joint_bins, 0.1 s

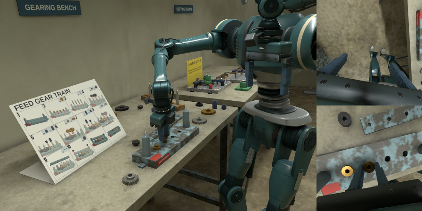R joints 87 14 -112 77 -87 81 -57, 474 -91 62, -12 -21 -97, -85 -48 20, 29. L joints -14 129 26 129 -55 73 -132, 324 261 307, 0 0 -100, 0 -100 0, 110. Torso joints 484. Base. Camera 892 765 492, -40 -86 -30, -90 44 -6

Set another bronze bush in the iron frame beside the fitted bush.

128 130 128 130 127 125 129 0 128 128 128 128 128 128 128 255 128 128 128 128
